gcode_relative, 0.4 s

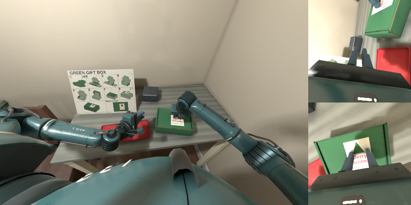R 512 -47 864, 31 3 -95, 9 -100 -1, 36. L 428 152 927, 90 -26 -35, -37 -5 -93, 14. Base. Head 12 45. Camera 108 17 1365, 69 15 -71, 21 -98 0

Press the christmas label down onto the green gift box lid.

T1 G91 G1 X-15.6 Y-1.4 Z27.5 A0.0 B0.0 C0.0 S35.7
T2 G91 G1 X0.5 Y0.2 Z0.3
